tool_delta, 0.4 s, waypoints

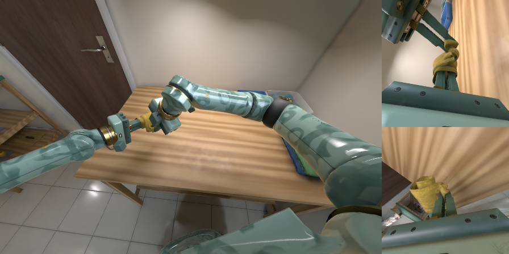R -132 363 316, -50 84 20, 53 48 -70, 5. L -179 363 348, 67 25 70, -21 97 -14, 4. Base. Head -17 49. Camera 509, 0 75 66, 100 0 0

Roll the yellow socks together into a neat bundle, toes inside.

R500497497499500500495 L499499500500500500496 B500500500 E499500
